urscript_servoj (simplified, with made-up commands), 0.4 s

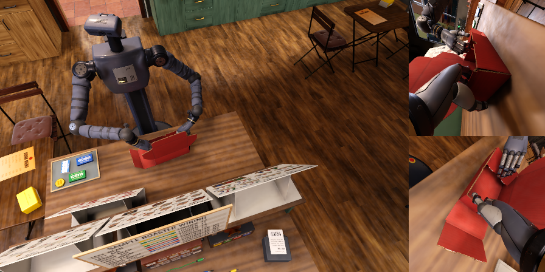R joints 56 23 -69 93 66 -77 -34, 486 -37 66, 10 -29 -95, -4 95 -30, 0, tips 64 95 79, 23 80 105, 5 84 111, -13 78 106, -32 69 91. L joints -5 42 -7 106 85 -51 -93, 472 238 42, 56 -14 -81, -8 97 -22, 65, tips 15 -6 125, 20 -88 124, 3 -84 126, -12 -73 122, -28 -73 109. Torso joints 727. Base. Camera 1353 106 1382, -54 17 -82, 31 95 -1
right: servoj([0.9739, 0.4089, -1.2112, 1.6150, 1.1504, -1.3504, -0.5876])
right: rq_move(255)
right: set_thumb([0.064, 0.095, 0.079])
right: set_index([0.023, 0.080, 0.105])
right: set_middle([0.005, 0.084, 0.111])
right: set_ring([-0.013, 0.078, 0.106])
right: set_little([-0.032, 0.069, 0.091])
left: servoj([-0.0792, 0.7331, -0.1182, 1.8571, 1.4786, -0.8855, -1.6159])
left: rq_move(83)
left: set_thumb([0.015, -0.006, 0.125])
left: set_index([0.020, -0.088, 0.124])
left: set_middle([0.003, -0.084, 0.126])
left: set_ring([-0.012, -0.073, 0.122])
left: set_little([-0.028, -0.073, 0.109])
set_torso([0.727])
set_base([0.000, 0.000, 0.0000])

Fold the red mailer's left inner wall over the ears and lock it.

right: servoj([0.9791, 0.3822, -1.2350, 1.5684, 1.1372, -1.3669, -0.5954])
right: set_index([0.024, 0.083, 0.107])
right: set_ring([-0.013, 0.079, 0.106])
left: servoj([-0.0476, 0.7272, -0.1506, 1.8023, 1.4250, -0.8895, -1.5977])
left: rq_move(124)
left: set_index([0.021, -0.077, 0.125])
left: set_middle([0.004, -0.070, 0.125])
left: set_ring([-0.013, -0.070, 0.122])
left: set_little([-0.028, -0.074, 0.109])
set_torso([0.726])
set_base([0.000, 0.000, -0.0002])
